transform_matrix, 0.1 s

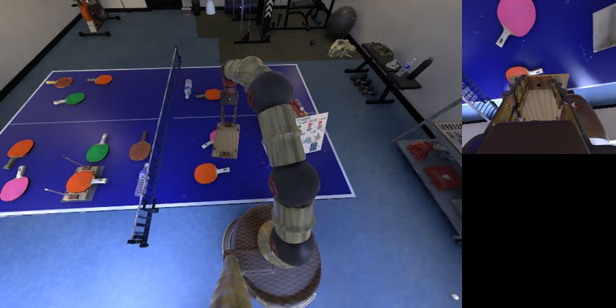R 656 172 341, -30 5 -95, -15 -99 0, 49. Base. Head -3 60. Camera 47 191 1038, 49 -3 -87, -5 -100 0
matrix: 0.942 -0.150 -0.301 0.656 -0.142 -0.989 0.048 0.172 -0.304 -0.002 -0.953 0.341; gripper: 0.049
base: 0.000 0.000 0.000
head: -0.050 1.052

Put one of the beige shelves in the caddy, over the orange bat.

matrix: 0.948 -0.064 -0.313 0.650 -0.060 -0.998 0.020 0.184 -0.314 0.000 -0.950 0.342; gripper: 0.040
